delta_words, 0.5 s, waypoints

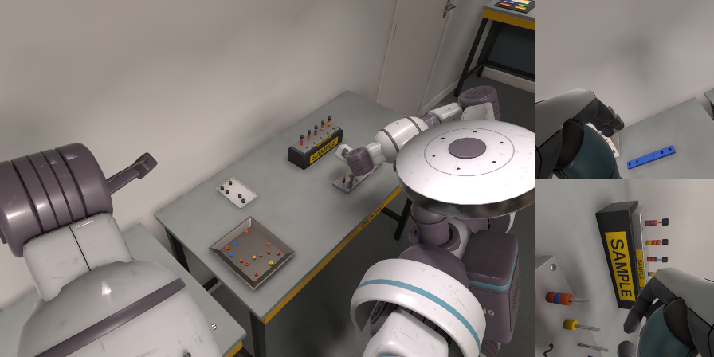R 352 1041 1187, 58 62 52, -67 0 75, 4, tips 24 41 133, 26 76 135, 9 54 92. L -280 455 304, 0 100 0, 83 0 -56, 119, tips 21 14 152, 30 -130 154, 6 -130 154. Base. Camera 1130, -1 70 72, 100 2 0

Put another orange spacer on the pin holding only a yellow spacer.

R left 154 down 8 near 109 tipnear 11 ccw 10 tipleft 13 open 1t500500500i500500500m500500500 L right 0 tipaway 0 B500500500
